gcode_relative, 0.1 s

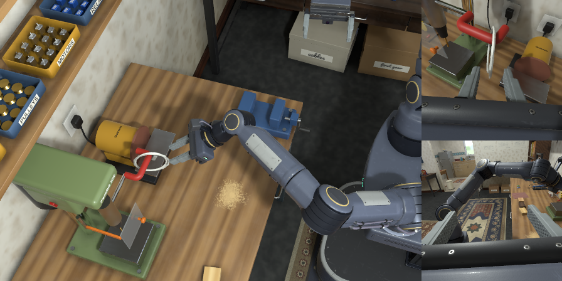R 396 -150 413, -15 99 -7, 99 15 -1, 110. L 716 276 285, 77 34 -54, 41 -91 0, 36. Camera 312 827 1444, 24 -46 -86, -94 -33 -8

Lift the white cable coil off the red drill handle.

T2 G91 G1 X6.5 Y3.1 Z-5.1 A0.1 B0.2 C-0.5 S36.0
